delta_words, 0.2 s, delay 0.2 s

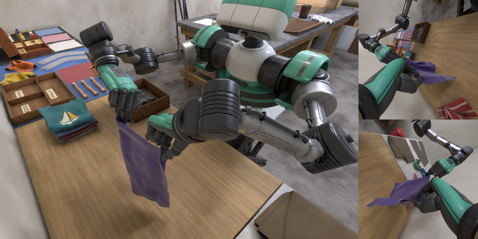R -151 337 426, -16 92 -35, 82 -8 -57, 0, tips 15 38 124, 16 53 125, 6 45 62, -11 43 55, -23 42 51. L -32 340 293, -36 93 -10, 28 0 -96, 0, tips 16 -45 121, 17 -54 124, 7 -45 63, -10 -43 56, -22 -42 51. Base. Camera 641, 0 63 78, 100 0 0

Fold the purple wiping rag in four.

Rt503521492i504480491m500500500r501500500l500500500 Lt505466478i508537475m500500500r500500500l501501501 B500500500
